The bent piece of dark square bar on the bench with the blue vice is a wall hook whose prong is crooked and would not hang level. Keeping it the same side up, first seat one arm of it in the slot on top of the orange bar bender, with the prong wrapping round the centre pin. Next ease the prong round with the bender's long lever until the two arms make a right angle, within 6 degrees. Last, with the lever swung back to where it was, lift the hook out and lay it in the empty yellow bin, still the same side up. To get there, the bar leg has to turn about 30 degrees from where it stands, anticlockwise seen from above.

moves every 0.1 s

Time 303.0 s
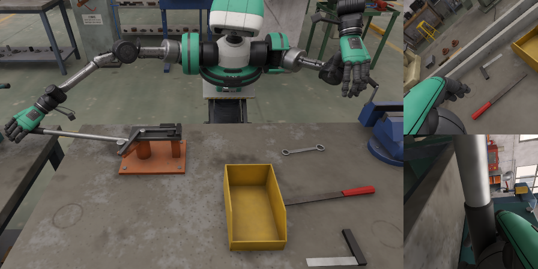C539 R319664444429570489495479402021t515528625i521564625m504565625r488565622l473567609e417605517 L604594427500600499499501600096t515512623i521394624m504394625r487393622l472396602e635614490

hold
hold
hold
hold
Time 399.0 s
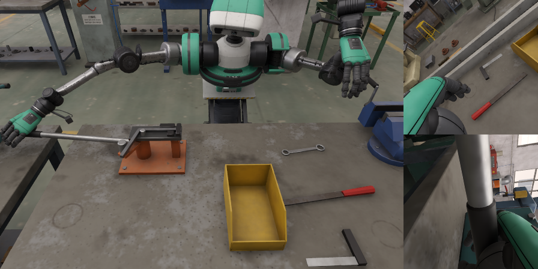C539 R318664438430570485498477403021t515529624i521565625m504565625r488565622l473568609e419612511 L604594426500600500499500600096t515512623i521394624m504394625r487393622l472396602e635614490

hold
hold
hold
hold
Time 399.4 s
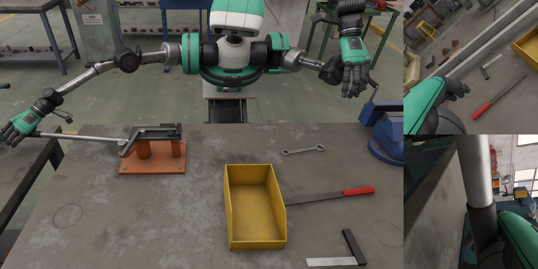C539 R318664438430570485498477403021t515529624i521565625m504565625r488565622l473568609e419612511 L604594426500600500499500600096t515512623i521394624m504394625r487393622l472396602e635614490

hold
hold
hold
hold
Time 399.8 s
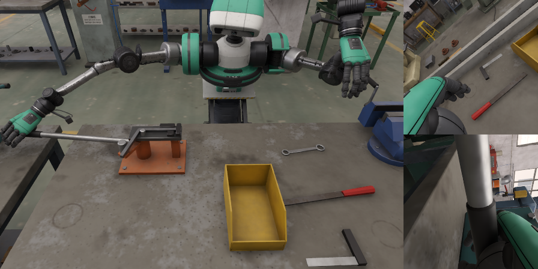C539 R318664438430570485498477403021t515529624i521565625m504565625r488565622l473568609e419612511 L604595426500600500499500600096t515512623i521394624m504394625r487393622l472396602e635614490

hold
R509499486
hold
hold
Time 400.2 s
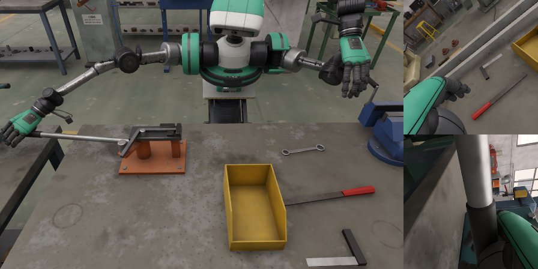C539 R318664438430570485497477403021t515529624i521565625m504565625r488565622l473568609e419612511 L604594426500600500499500600096t515512623i521394624m504394625r487393622l472396602e635614490

hold
hold
hold
R509499485
